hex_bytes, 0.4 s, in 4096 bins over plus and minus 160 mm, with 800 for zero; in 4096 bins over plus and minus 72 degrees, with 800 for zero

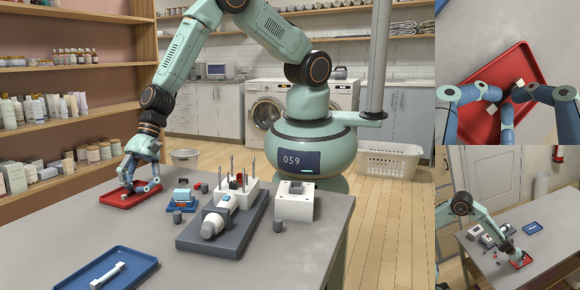R -232 329 797, -26 86 -44, -96 -26 6, 15, tips 0 -16 132, 12 7 130, -14 8 132. Base. Camera 1145, -1 26 97, 100 3 0

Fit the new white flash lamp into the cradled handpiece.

A428167837F9813803E2D80080080081880E81C800800800800800800
